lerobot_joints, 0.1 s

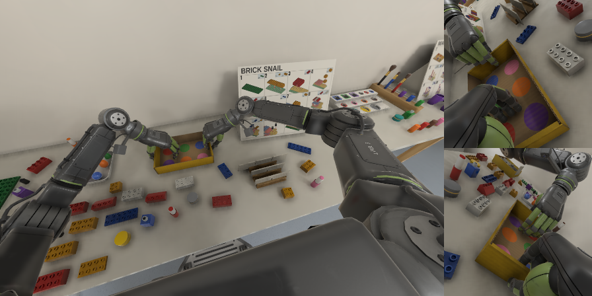R joints 73 41 -85 86 120 -51 -62, 491 -75 25, 1 22 -98, 2 98 22, 0, tips 15 37 124, 16 56 124, 7 45 63, -10 42 56, -22 41 51. L joints 53 29 -46 86 79 -87 -49, 492 113 20, 0 9 -100, 1 100 9, 61, tips 15 -7 124, 21 -83 125, 4 -84 125, -13 -79 121, -28 -81 109. Torso joints 331. Base. Head -15 51. Camera 96 -20 514, 60 -16 -78, -26 -97 0
{"right_j1.pos": 72.8, "right_j2.pos": 40.9, "right_j3.pos": -85.2, "right_j4.pos": 86.0, "right_j5.pos": 119.8, "right_j6.pos": -50.6, "right_j7.pos": -62.1, "right_grip.pos": 0, "right_thumb_x.pos": 15.3, "right_thumb_y.pos": 36.9, "right_thumb_z.pos": 124.0, "right_index_x.pos": 16.5, "right_index_y.pos": 55.6, "right_index_z.pos": 124.2, "right_middle_x.pos": 6.9, "right_middle_y.pos": 44.6, "right_middle_z.pos": 63.0, "right_ring_x.pos": -9.8, "right_ring_y.pos": 42.5, "right_ring_z.pos": 56.3, "right_little_x.pos": -21.7, "right_little_y.pos": 41.4, "right_little_z.pos": 51.1, "left_j1.pos": 52.5, "left_j2.pos": 29.1, "left_j3.pos": -45.6, "left_j4.pos": 85.7, "left_j5.pos": 79.3, "left_j6.pos": -87.2, "left_j7.pos": -49.3, "left_grip.pos": 64, "left_thumb_x.pos": 15.0, "left_thumb_y.pos": -7.0, "left_thumb_z.pos": 124.3, "left_index_x.pos": 21.2, "left_index_y.pos": -82.7, "left_index_z.pos": 125.3, "left_middle_x.pos": 4.2, "left_middle_y.pos": -83.5, "left_middle_z.pos": 125.1, "left_ring_x.pos": -12.5, "left_ring_y.pos": -78.7, "left_ring_z.pos": 121.3, "left_little_x.pos": -27.9, "left_little_y.pos": -80.9, "left_little_z.pos": 109.2, "t1.pos": 331.2, "forward.pos": 0.0, "left.pos": 0.0, "turn_left.pos": 0.0, "pan.pos": -15.1, "tilt.pos": 51.2}

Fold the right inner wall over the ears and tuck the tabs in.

{"right_j1.pos": 73.7, "right_j2.pos": 40.5, "right_j3.pos": -85.6, "right_j4.pos": 86.4, "right_j5.pos": 119.2, "right_j6.pos": -50.7, "right_j7.pos": -60.4, "right_grip.pos": 0, "right_thumb_x.pos": 16.3, "right_thumb_y.pos": 34.9, "right_thumb_z.pos": 124.0, "right_index_x.pos": 16.5, "right_index_y.pos": 57.6, "right_index_z.pos": 124.2, "right_middle_x.pos": 6.9, "right_middle_y.pos": 44.6, "right_middle_z.pos": 63.1, "right_ring_x.pos": -9.9, "right_ring_y.pos": 42.6, "right_ring_z.pos": 56.2, "right_little_x.pos": -21.4, "right_little_y.pos": 41.4, "right_little_z.pos": 51.0, "left_j1.pos": 52.9, "left_j2.pos": 29.2, "left_j3.pos": -45.8, "left_j4.pos": 86.4, "left_j5.pos": 79.1, "left_j6.pos": -87.9, "left_j7.pos": -48.5, "left_grip.pos": 72, "left_thumb_x.pos": 15.0, "left_thumb_y.pos": -4.0, "left_thumb_z.pos": 124.3, "left_index_x.pos": 21.2, "left_index_y.pos": -89.7, "left_index_z.pos": 125.3, "left_middle_x.pos": 4.2, "left_middle_y.pos": -89.5, "left_middle_z.pos": 125.1, "left_ring_x.pos": -12.5, "left_ring_y.pos": -89.7, "left_ring_z.pos": 121.3, "left_little_x.pos": -26.9, "left_little_y.pos": -88.9, "left_little_z.pos": 109.2, "t1.pos": 331.4, "forward.pos": -0.1, "left.pos": -0.1, "turn_left.pos": 0.0, "pan.pos": -15.1, "tilt.pos": 51.2}
